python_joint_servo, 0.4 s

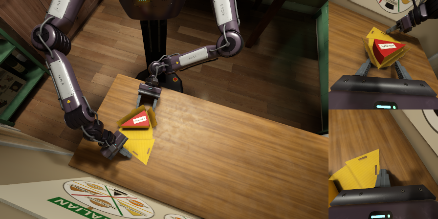R joints 66 32 -85 54 -40 9 -122, 691 -157 21, 39 48 -79, 77 -64 0, 0. L joints 61 17 -125 99 44 -61 -95, 469 -74 31, 82 -32 -47, -24 -94 23, 69. Torso joints 765. Base. Camera 768 -8 750, -37 4 -93, 7 100 2
right.servo_j([1.158, 0.555, -1.477, 0.934, -0.692, 0.159, -2.135])
right.gripper.move(0.000)
left.servo_j([1.060, 0.293, -2.186, 1.726, 0.763, -1.070, -1.665])
left.gripper.move(0.069)
torso.move(0.765)
base.move(0.000, 0.000, 0.000)

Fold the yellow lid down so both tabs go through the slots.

right.servo_j([1.145, 0.574, -1.477, 0.977, -0.682, 0.134, -2.127])
left.servo_j([1.061, 0.292, -2.188, 1.726, 0.768, -1.070, -1.666])
left.gripper.move(0.068)
